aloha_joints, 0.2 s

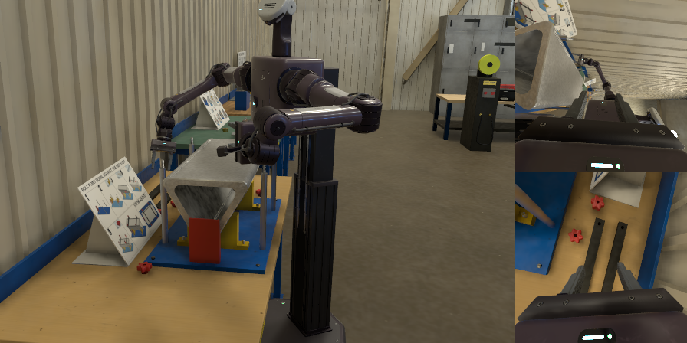R joints 79 89 -109 86 -48 21 8, 402 -496 142, 21 32 -92, 97 -18 16, 60. L joints -47 79 46 97 -78 83 101, 358 328 441, 4 -100 1, 0 1 100, 52. Torso joints 794. Base. Camera 826 1632 715, -37 -89 -27, -92 38 2
[-0.826, 1.381, 0.805, 1.696, -1.362, 1.452, 1.759, 0.47, 1.385, 1.552, -1.899, 1.498, -0.841, 0.368, 0.148, 0.54, 0.794, 0.000, 0.000, 0.000]

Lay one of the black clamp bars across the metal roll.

[-0.825, 1.383, 0.801, 1.695, -1.356, 1.453, 1.763, 0.47, 1.373, 1.491, -1.901, 1.438, -0.857, 0.343, 0.193, 0.54, 0.794, 0.000, 0.000, 0.000]
